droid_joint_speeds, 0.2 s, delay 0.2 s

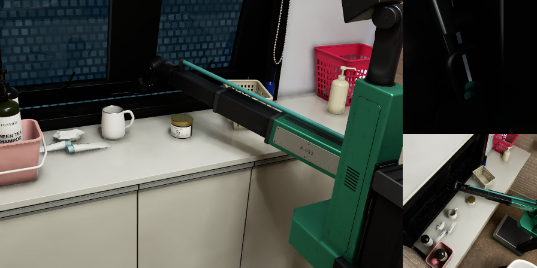R joints -23 97 207 207 -17 -59 -66, 992 350 74, 67 1 -75, 74 4 67, 40. Torso joints 685. Camera -760 999 752, 80 -43 -42, -45 -89 6

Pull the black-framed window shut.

[-0.04, 0.05, -0.038, -0.038, 0.10, -0.26, -0.04, 0.00, 0.000]
